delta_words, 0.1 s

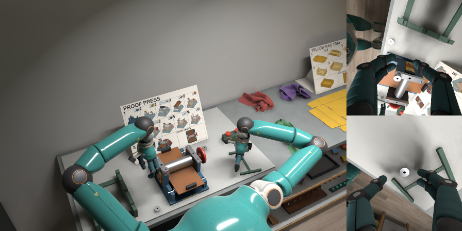R 309 1119 1036, 0 100 1, 31 -1 95, 65, tips 0 -47 146, 12 36 147, -12 35 147. L -107 974 858, 0 100 -1, -69 1 73, 36, tips 0 27 146, 12 -26 147, -12 -26 147. Base. Camera 1177, 0 63 78, 100 0 0

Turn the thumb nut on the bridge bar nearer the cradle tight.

R right 0 tipaway 0 close 16t500509500i500492500m500492500 L right 22 down 2 away 13 ccw 21t500499500i500500500m500500500 B500500500
